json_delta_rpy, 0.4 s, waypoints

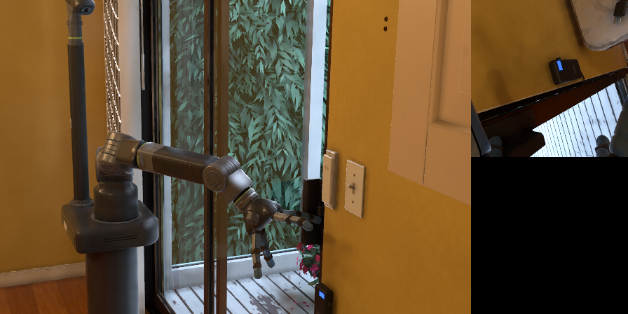R 270 -763 965, 51 -55 -66, -5 75 -66, 150, tips 0 -113 127, 115 0 129, 0 113 129, -115 -1 128. Camera -470 -2193 1585, 37 90 -24, 93 -38 1

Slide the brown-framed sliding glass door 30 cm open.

{"arm": {"position": {"x": -1.2, "y": 32.7, "z": -4.6}, "rotation": {"roll": 0.5, "pitch": -0.1, "yaw": 0.0}, "thumb": {"thumb_x": 0.0, "thumb_y": -0.7, "thumb_z": 0.3}, "index": {"index_x": 0.0, "index_y": 0.0, "index_z": 0.3}, "middle": {"middle_x": 0.0, "middle_y": 0.5, "middle_z": -0.3}, "ring": {"ring_x": 0.3, "ring_y": 0.3, "ring_z": 0.1}}}
